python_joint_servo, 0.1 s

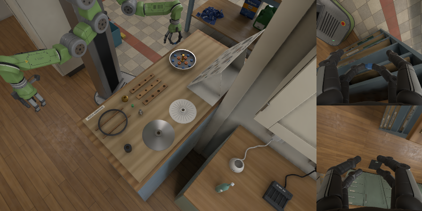R joints 102 -14 77 54 126 142 25, -3 -638 1002, 0 -14 -99, 100 -3 0, 36, tips 18 -26 146, 18 26 147, -18 26 147, -18 -26 147. L joints 20 -31 49 79 149 115 -17, 393 276 804, 9 -11 -99, 76 65 0, 103, tips 18 49 152, 18 -69 148, -18 -17 145, -18 14 144. Torso joints 760. Base. Camera 725 -828 1835, -18 46 -87, 92 40 2
right.servo_j([1.775, -0.241, 1.351, 0.949, 2.206, 2.477, 0.442])
right.gripper.move(0.036)
right.move_thumb(0.018, -0.026, 0.146)
right.move_index(0.018, 0.026, 0.147)
right.move_middle(-0.018, 0.026, 0.147)
right.move_ring(-0.018, -0.026, 0.147)
left.servo_j([0.353, -0.536, 0.851, 1.376, 2.609, 2.011, -0.296])
left.gripper.move(0.103)
left.move_thumb(0.018, 0.049, 0.152)
left.move_index(0.018, -0.069, 0.148)
left.move_middle(-0.018, -0.017, 0.145)
left.move_ring(-0.018, 0.014, 0.144)
torso.move(0.760)
base.move(0.000, 0.000, 0.000)

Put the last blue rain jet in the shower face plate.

right.servo_j([1.775, -0.238, 1.349, 0.947, 2.207, 2.476, 0.442])
right.move_thumb(0.018, -0.027, 0.146)
left.servo_j([0.348, -0.565, 0.921, 1.404, 2.552, 2.115, -0.340])
left.gripper.move(0.102)
left.move_middle(-0.018, -0.010, 0.142)
left.move_ring(-0.018, 0.006, 0.141)
